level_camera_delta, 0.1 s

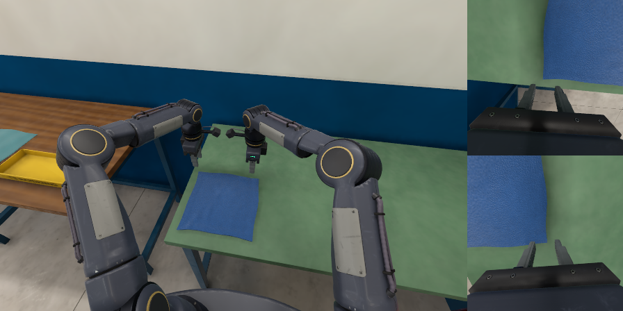R 73 592 530, 1 100 0, 15 0 99, 39. L -145 592 563, 0 100 0, -16 0 -99, 39. Base. Camera 1500, 0 71 70, 100 0 0

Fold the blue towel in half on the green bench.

R504516500500501500500 L503516500500500500500 B500500500
